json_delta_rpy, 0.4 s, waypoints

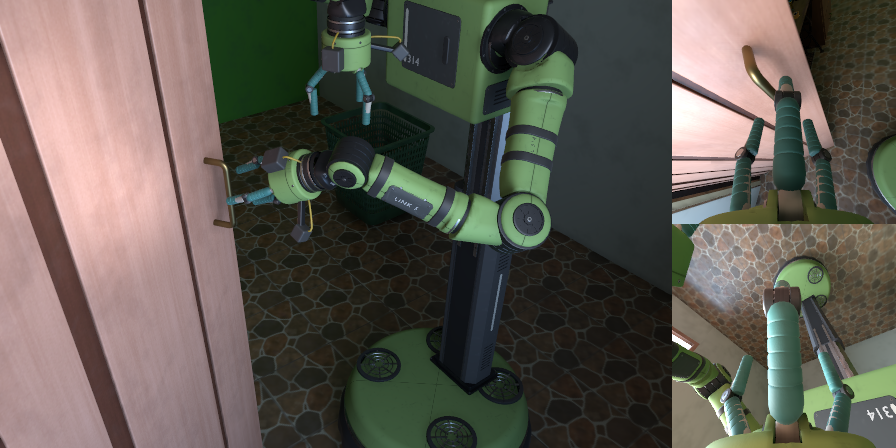R 337 22 1209, 0 0 -100, 0 -100 0, 102. L 544 4 1113, 44 -78 -44, -87 -49 0, 60. Camera 922 849 1660, -46 -68 -56, -82 57 -2

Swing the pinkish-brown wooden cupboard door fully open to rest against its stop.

{"right": {"position": {"x": -3.0, "y": -1.5, "z": 0.0}}, "left": {"position": {"x": 20.9, "y": -34.2, "z": -20.0}, "rotation": {"roll": -0.1, "pitch": -0.2, "yaw": 0.4}}}
